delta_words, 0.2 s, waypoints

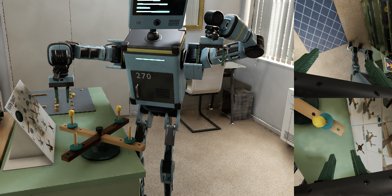R -396 451 1311, -1 100 -1, -96 -1 -27, 36. L 310 275 1400, -1 100 0, -96 -1 29, 110. Base. Camera 643, 0 31 95, 100 -1 0

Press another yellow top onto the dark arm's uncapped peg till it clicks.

R left 34 down 10 away 42 tipaway 0 L right 0 B500500500
